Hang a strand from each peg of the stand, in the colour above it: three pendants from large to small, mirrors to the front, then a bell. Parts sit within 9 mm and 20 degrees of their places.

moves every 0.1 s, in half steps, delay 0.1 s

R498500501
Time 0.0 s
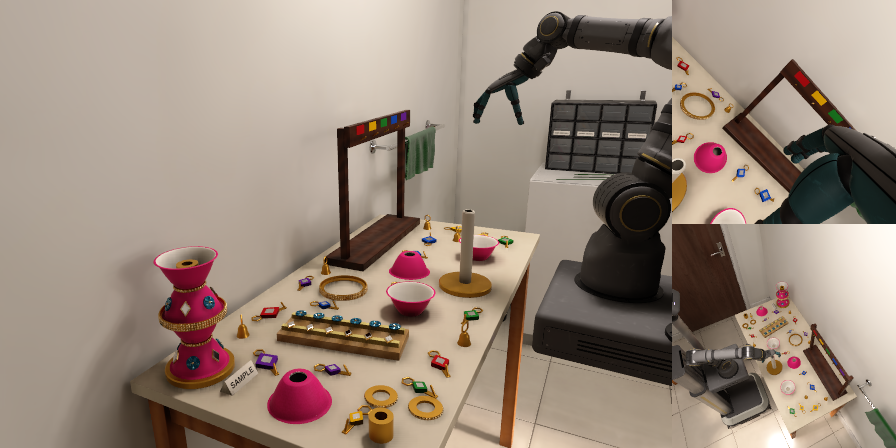C518 R594536550500600500414500551081t513490603i518589604m503590605e660506476

Rm500499500
Ri498500500m500484499
Ri496500500m500463488
Ri496500500m501452468
Ri497500500m502463463
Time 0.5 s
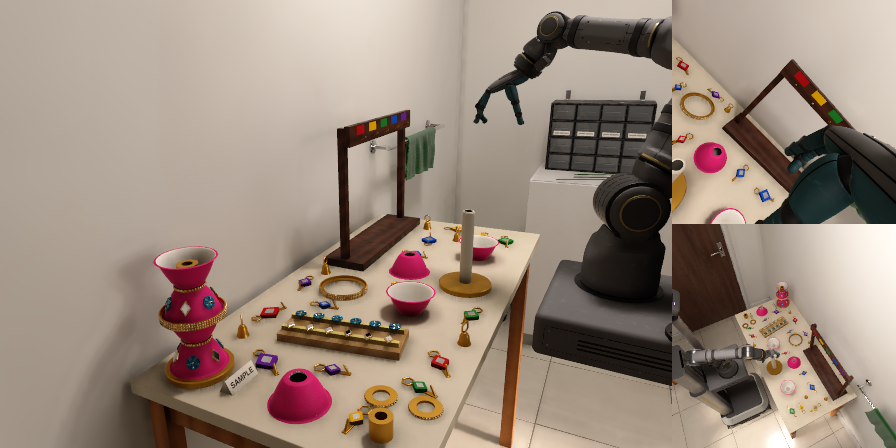C518 R594535550499600500414500551069t513490603i515589604m504554594e660506476

Rm502483472
hold
Rm500498494
Rm500500496
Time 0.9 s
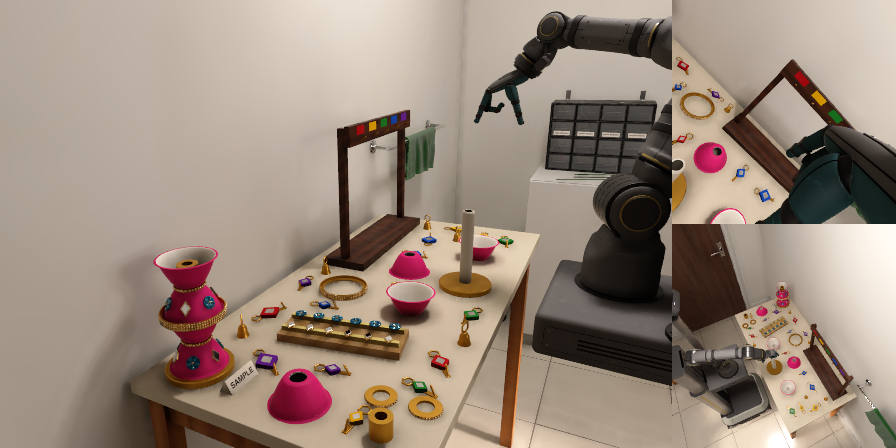C518 R594535550499600500414499551061t513490603i513589604m505537566e660506476

R484504493499500498500
R461512478499498496500
R428526456498496491500m500500499
R399538438498496491500
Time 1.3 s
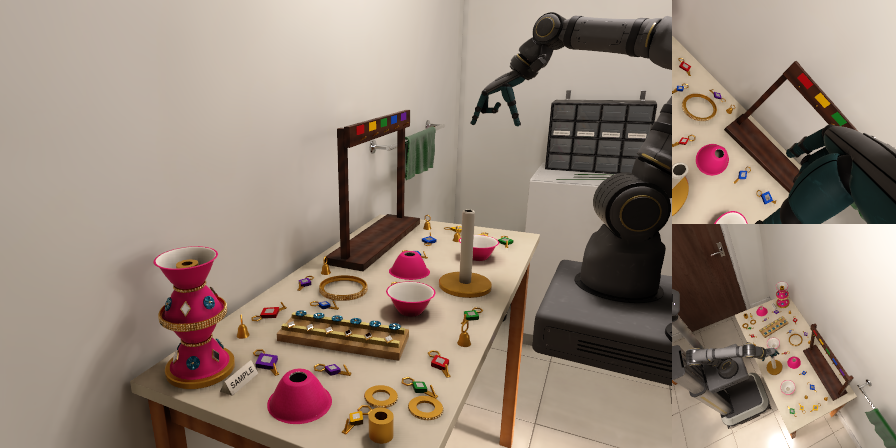C518 R589537547502600500413502550061t513489603i513589604m505537563e659506476

R379548426496496493500t500506501i500495501
R373552421495494494500t500511501i500489501
R374554420495494494500t500512501i500488501
R374556420495492494500t500513500i500487500
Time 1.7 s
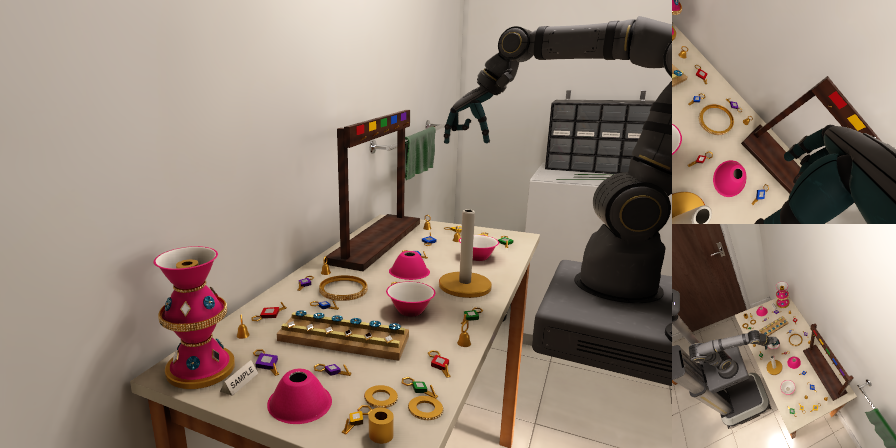C518 R568546533507600498412507547046t513499605i513579605m505537562e650503477

R375560421493492495500t500509500i500497500
R377562423493492498500t500510500i500489500m500500499
R380564423492492499500t500503500i500497500m499500500
R380564423491490502500t500508500i500492500m500500499
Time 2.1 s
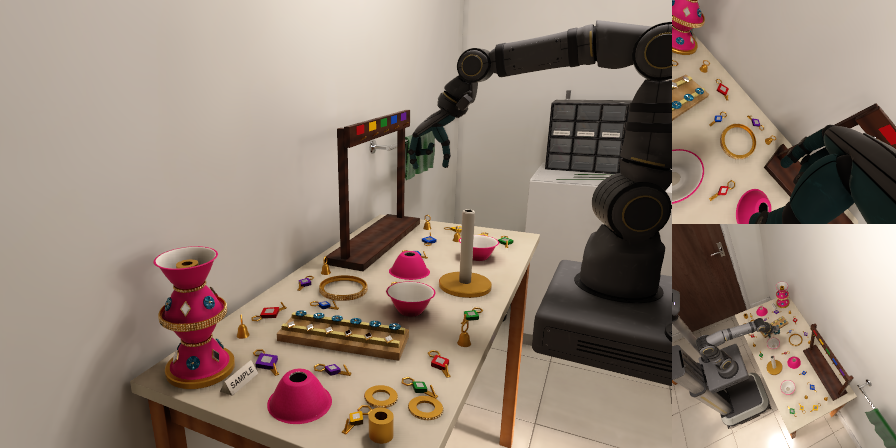C518 R546557519510599494410512543030t513510605i513569605m505537562e635501478

R380566423493490504500t501521497i501481497m500500498
R382568423492490506500t500504500i500494500m501500500
R385572424492490506500t500495500i500505500m500500501
R386574425491490508500i499512501
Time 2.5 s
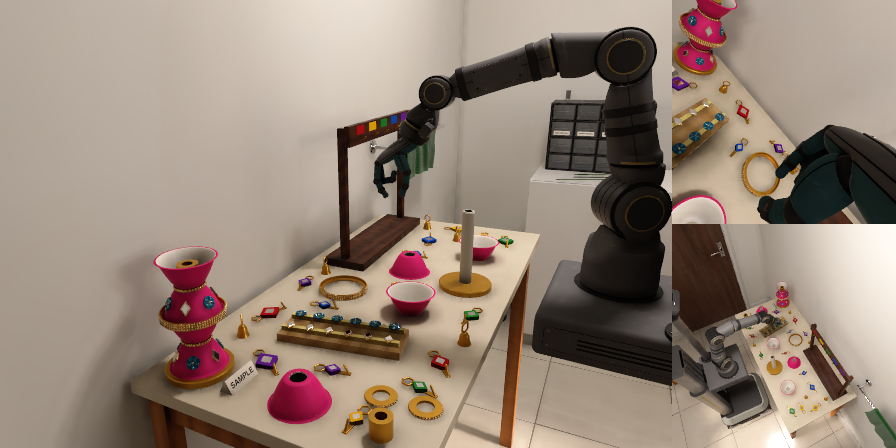C518 R527567507509599491408512537015t513520604i514558605m505537561e623502478

R387576422492490509500
R388578424492490509500
R392580423492490509500
R392582423492490509500t500499500
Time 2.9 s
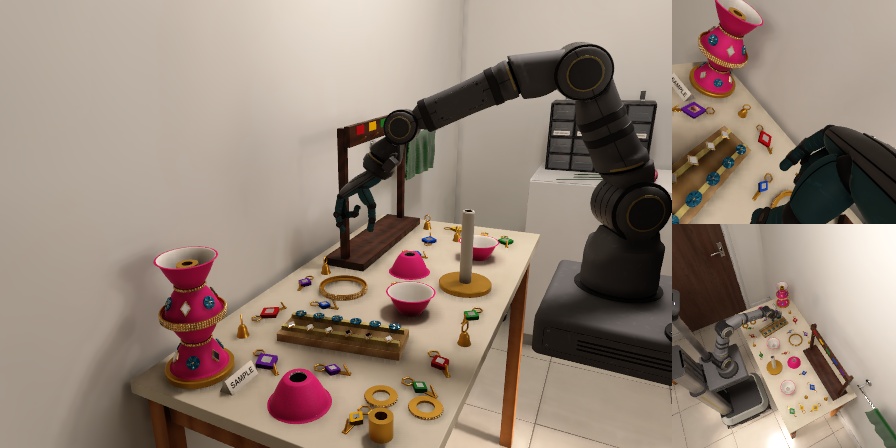C518 R505583491506599486405510530029t513511604i513569605m505537562e601509477

R397584422493490511500
R398586423493488511500
R402588422492488512500
R405590423492488512500
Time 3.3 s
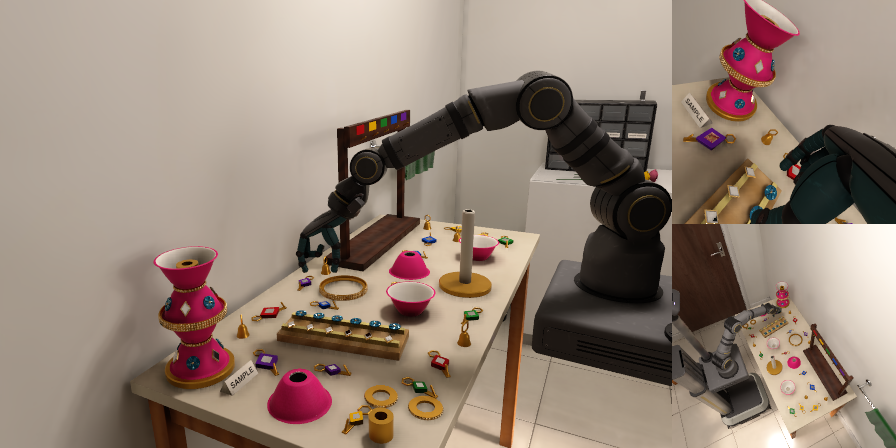C518 R489596478503598482403507524030t513510604i513569605m505537562e588518475

R411590423493490514500
R415590425491488515500
R428586435493490514500
R445576452493490511500
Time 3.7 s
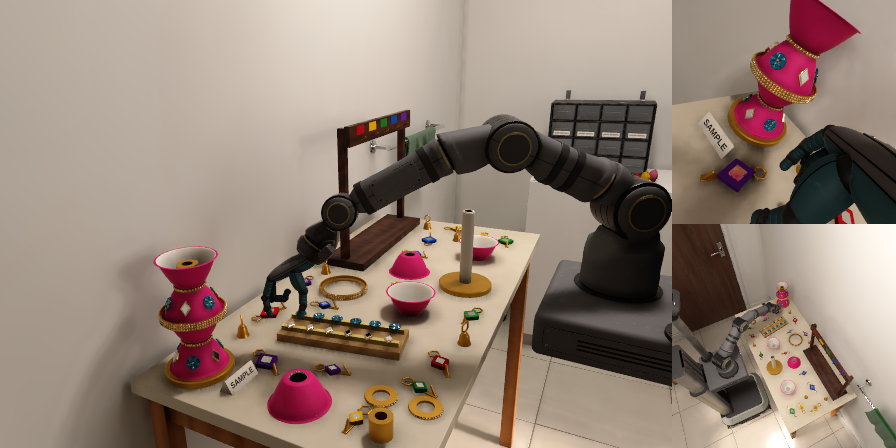C518 R472615462497597477401501516030t513510604i513569605m505537562e573541473

R467554470495494509500
hold
R494506499
hold
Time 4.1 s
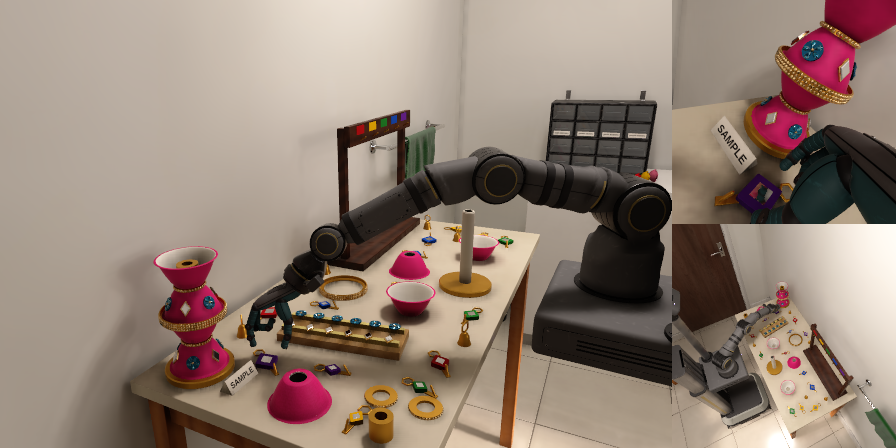C518 R468622458494596474401498514030t513510604i513569605m505537562e570550472

R500498503
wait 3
R501496504
hold
hold
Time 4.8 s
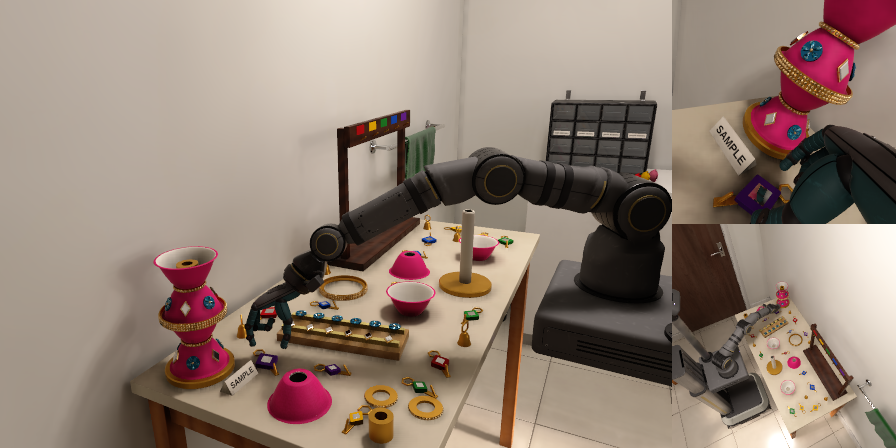C518 R467621458494596474401497514030t513510604i513569605m505537562e570550473

hold
R497512497
R493526495
R492536494502500499500
R493536495
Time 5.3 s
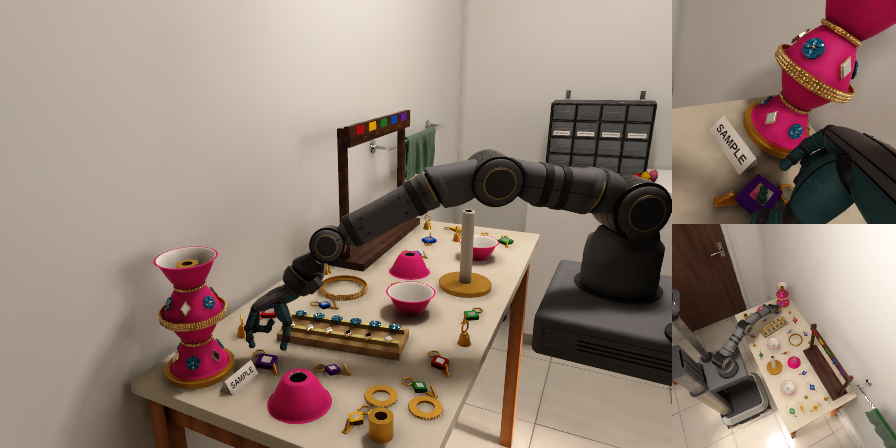C518 R467624458494597475401497514030t513510604i513569605m505537562e569554472

R497528497
R500518500t500503500i500497500
R500508503t500505500i500495500
R501504502t500505500i500495500
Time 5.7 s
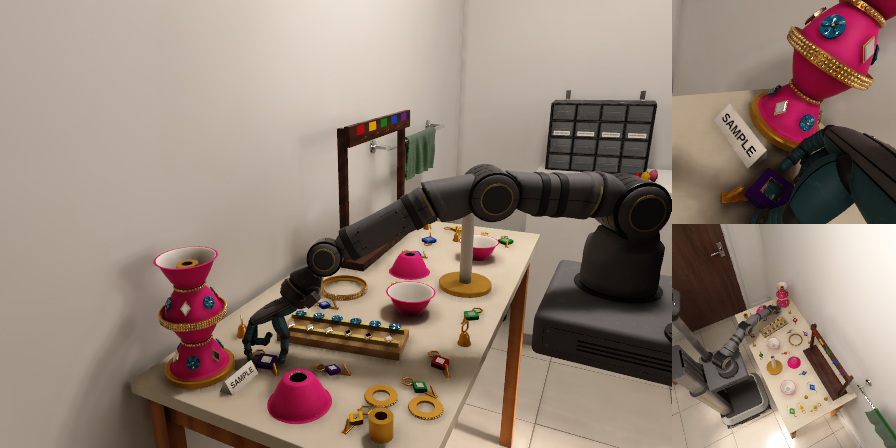C518 R466629457494597475401498514028t513511604i513567605m505537562e568558471

Rt500505500i500495500
Ri500495500
Rt500504500i500495500
Rt500504500i500495500
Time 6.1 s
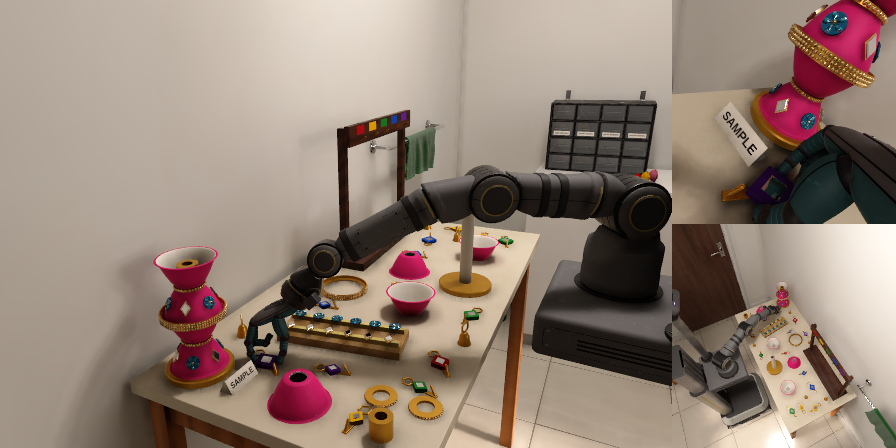C518 R466629457494597475401498514022t513515605i513562605m505537562e568558471

Rt499500500i500499500
Rt500505499i500496499
Rt500509498i501492498m500500497
Rt501512498i501490498
R501486502504498505500
R503470503509496508500i501490498m500500497
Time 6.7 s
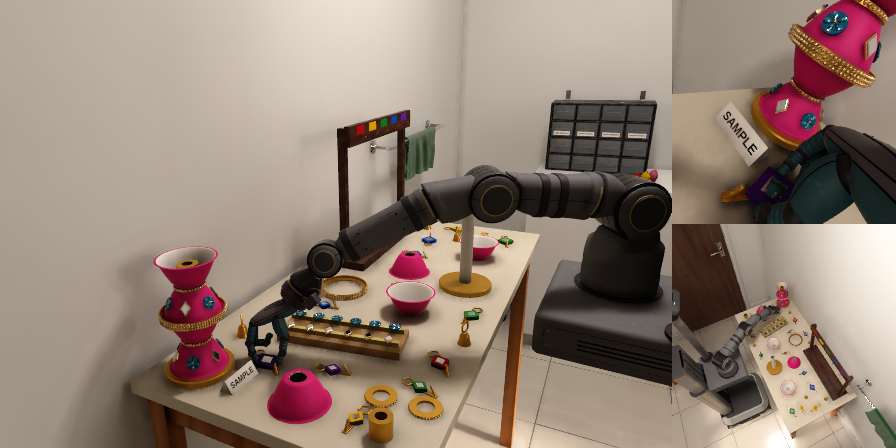C518 R466629457495597475401498514019t513516604i513559605m505537560e568557471

R516454516520490518500t500509498i501491498
R531446531532486526500t500506499i501494499m500500497
R549448550539482535500t500504499i501495499m500500497
R560452560545480538500
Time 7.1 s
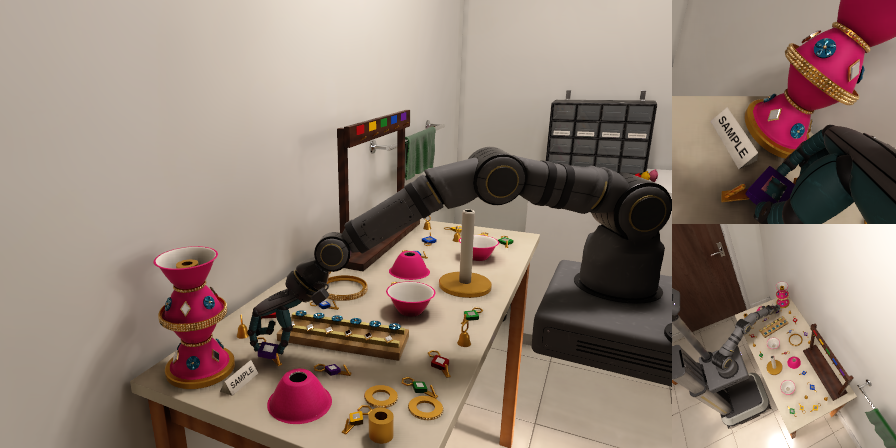C518 R469622461484598488401485506019t513516604i513560605m505537557e573542471

R570460569543480540500m500500499
R575462575542482538500t500507499e546424540
R579462580538482536500t500508499i500494499
R582460588535484536500t501509499i500492499m500501499
